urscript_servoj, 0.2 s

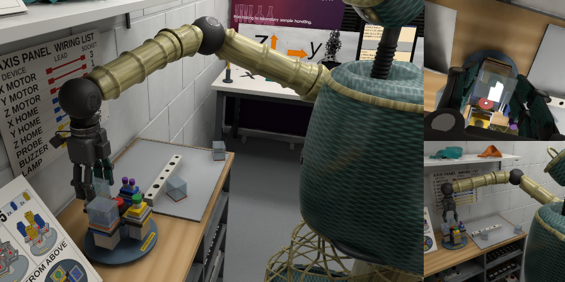R joints 113 -7 74 73 -62 -80 78, 701 332 159, -1 0 -100, -6 -100 0, 61. Torso joints 492. Camera 276 907 653, 20 -86 -48, -97 -24 3
servoj([1.9801, -0.1307, 1.2972, 1.2684, -1.0743, -1.4029, 1.3569])
rq_move(116)
set_torso([0.492])

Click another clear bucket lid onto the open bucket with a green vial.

servoj([1.9974, -0.1300, 1.3191, 1.2496, -1.0626, -1.4351, 1.3473])
set_torso([0.493])
